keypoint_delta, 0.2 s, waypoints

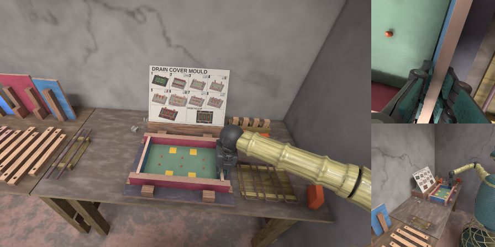R 175 669 426, 0 100 -1, 100 0 -7, 13. Base. Camera 1492, 2 67 75, 100 -3 0

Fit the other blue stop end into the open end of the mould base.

R500500500489501501513501499 B500500500
